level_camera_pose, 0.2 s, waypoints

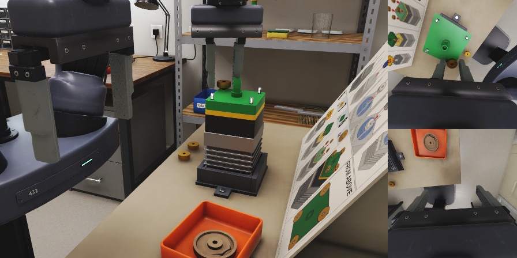R -105 124 324, 0 100 0, -37 0 -93, 110. L 51 137 573, 0 100 0, -100 0 -2, 31. Camera 301, 0 37 93, 100 0 0
R474531331500600500463500407110 L513534393500600500400500498031

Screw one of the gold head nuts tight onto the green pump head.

R474531331500600500464500407110 L513534393500600500441500419031
